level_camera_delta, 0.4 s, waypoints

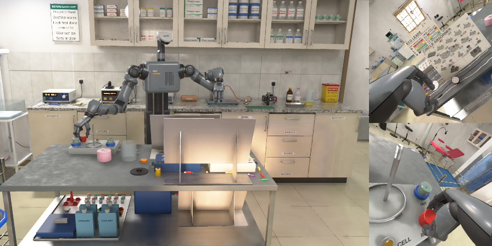R -660 581 1948, 1 100 0, -73 0 -68, 33, tips 16 22 123, 26 72 125, 6 71 124, -13 42 57. L 232 365 2144, 1 100 -1, -1 1 100, 12, tips 17 -27 123, 25 -66 125, 6 -44 75, -13 -40 67. Base. Camera 656, 0 24 97, 100 -2 0

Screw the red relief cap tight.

R500499500501590500485t501511498i499494499m500495498r500499501 L500500500500500500501t500500500i500500500m500500500r500500499 B500500500
